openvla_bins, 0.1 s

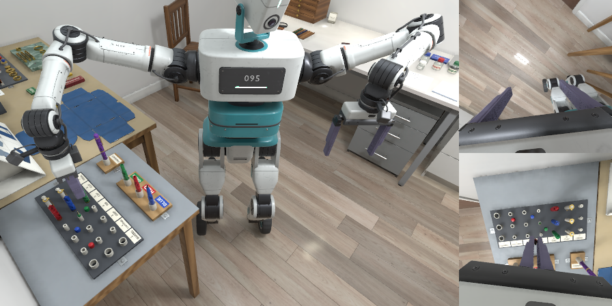R -444 115 825, -4 71 70, -54 -60 59, 8. L 367 -8 857, -4 70 71, -100 1 -6, 128. Base. Camera 831, 4 -70 -71

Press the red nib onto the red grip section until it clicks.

144 117 131 128 128 128 0 128 128 128 128 128 128 255 128 128 128
